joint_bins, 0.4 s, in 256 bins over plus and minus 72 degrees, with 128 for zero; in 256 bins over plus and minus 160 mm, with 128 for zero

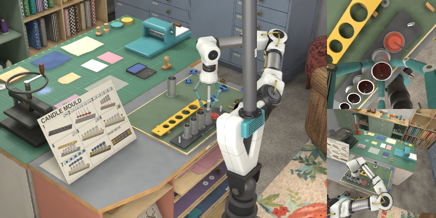R joints 131 65 -108 128 -71 93 50, 361 -218 969, -2 0 -100, -98 -18 2, 39, tips 0 -25 199, 22 13 199, -23 13 199. Torso joints 255. Base. Camera -770 1438 2275, 54 -64 -55, -76 -65 1

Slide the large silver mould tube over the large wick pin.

133 125 134 119 136 137 124 73 128 122 128 133 131 128 123 131 128 128 128 128 128
